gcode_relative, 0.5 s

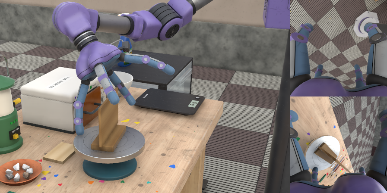R 677 -524 155, 27 63 -73, 91 8 41, 195, tips 0 -137 159, 138 0 162, 0 138 162, -137 -1 162. L 444 406 222, 0 0 -100, 0 -100 0, 195, tips 0 110 179, 110 0 179, 0 -110 179, -110 0 179. Camera 1597 -285 567, -91 -19 -38, -21 98 2

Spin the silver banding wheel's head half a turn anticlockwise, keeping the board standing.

T1 G91 G1 X3.4 Y-0.6 Z7.3 A-0.1 B-0.1 C-0.2 S195.4
T1 M100 (ring) 1.1 2.1 1.5
T2 G91 G1 X-0.1 Y0.0 Z0.0
